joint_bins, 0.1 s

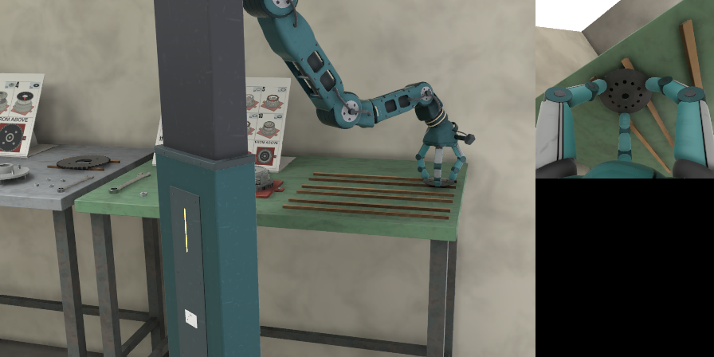R joints 7 29 70 -14 -62 -157, 598 -89 872, 0 1 -100, -89 46 0, 67, tips 0 -39 151, 38 22 151, -37 21 151. Torso joints 743. Base. Camera -987 -1276 1404, 61 75 -26, 77 -64 -3

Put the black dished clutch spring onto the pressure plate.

128 128 131 128 126 127 89 128 128 128 128 128 128 128 128 128 128 128 128 128
